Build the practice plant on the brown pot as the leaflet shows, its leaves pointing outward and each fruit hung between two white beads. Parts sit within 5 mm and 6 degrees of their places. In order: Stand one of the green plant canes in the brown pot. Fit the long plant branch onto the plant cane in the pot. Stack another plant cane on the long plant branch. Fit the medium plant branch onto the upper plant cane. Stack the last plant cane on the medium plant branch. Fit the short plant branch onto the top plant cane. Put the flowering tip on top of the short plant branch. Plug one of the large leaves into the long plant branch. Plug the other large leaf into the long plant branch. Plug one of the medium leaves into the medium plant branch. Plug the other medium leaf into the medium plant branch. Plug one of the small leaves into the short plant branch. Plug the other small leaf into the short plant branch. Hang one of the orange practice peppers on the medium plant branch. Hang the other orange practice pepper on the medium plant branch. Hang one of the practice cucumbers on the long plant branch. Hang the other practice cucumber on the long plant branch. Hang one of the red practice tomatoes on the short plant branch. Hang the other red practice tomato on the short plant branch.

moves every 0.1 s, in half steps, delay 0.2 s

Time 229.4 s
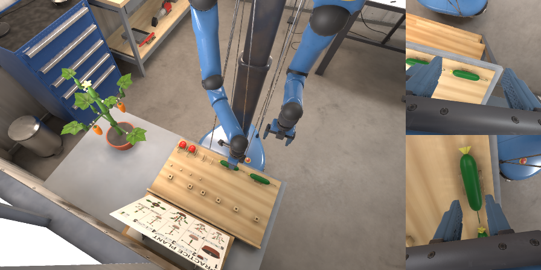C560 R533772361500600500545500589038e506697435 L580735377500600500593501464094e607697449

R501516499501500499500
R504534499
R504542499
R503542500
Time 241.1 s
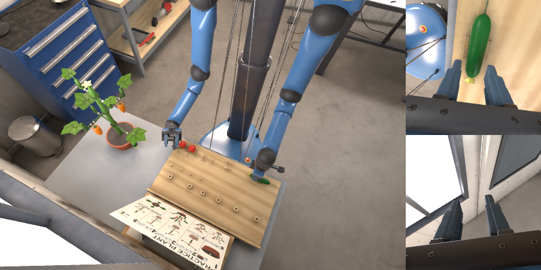C560 R459721365512440421599514505037e491701455 L562779348500600500456500410038e595701418

L500510500
hold
hold
L500498500500500500462
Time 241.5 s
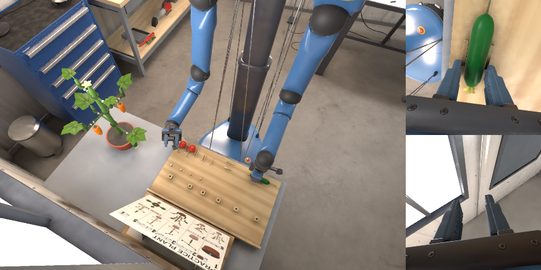C560 R459721365512440421599514505037e491701455 L561783348501600500456500410038e595701417

hold
hold
hold
hold
hold
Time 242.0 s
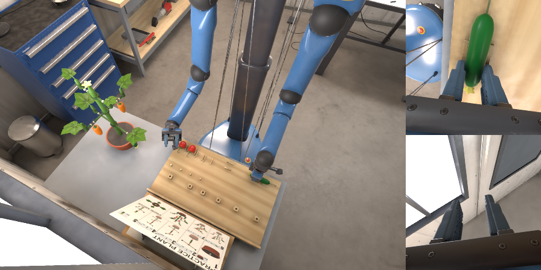C560 R459721365512440421599514505037e491701455 L561783348501600500456500410027e595701417

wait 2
L500492500
L500480500
L501466501
L499456501501496499500
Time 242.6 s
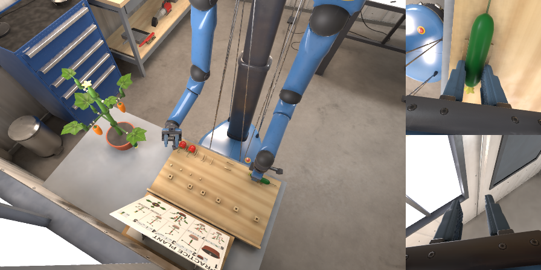C560 R459721365512440421599514505037e491701455 L561781348500600500456500410027e595701418

L490444501507484499500
L480436499511472498500
L466438499511466498500
L455442498511464498500
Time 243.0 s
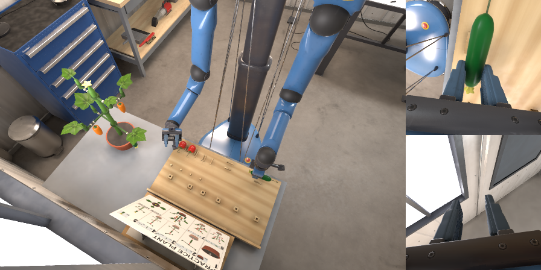C560 R459721365512440421599514505037e491701455 L559769348501600504466504406027e594701417

L448450499513464496500
L442454496514462498500
L436458496513462499500
L436460496511464500500
